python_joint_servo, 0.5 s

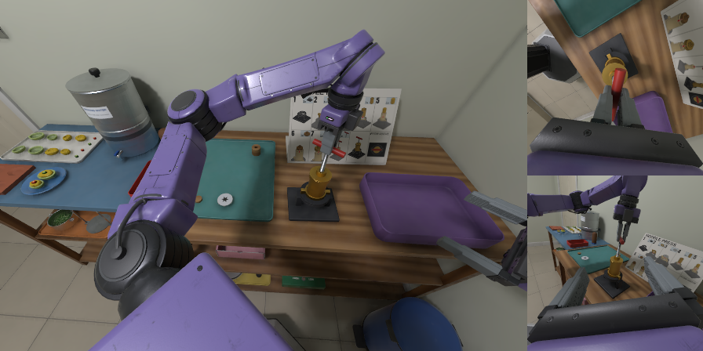R joints 138 53 32 112 53 -57 56, 480 -80 293, 6 100 -7, 94 -3 35, 94. L joints 105 44 97 90 49 137 89, 524 211 270, 0 0 -100, 100 5 0, 15. Torso joints 657. Base. Camera 107 54 611, 49 46 -74, 69 -73 0
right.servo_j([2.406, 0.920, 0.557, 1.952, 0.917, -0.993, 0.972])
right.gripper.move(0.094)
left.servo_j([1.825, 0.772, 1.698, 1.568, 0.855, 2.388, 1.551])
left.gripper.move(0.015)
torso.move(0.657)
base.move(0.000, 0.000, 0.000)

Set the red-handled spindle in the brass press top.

right.servo_j([2.404, 0.918, 0.558, 1.951, 0.917, -0.993, 0.972])
left.servo_j([1.941, 0.778, 1.536, 1.572, 1.023, 2.247, 0.323])
left.gripper.move(0.010)
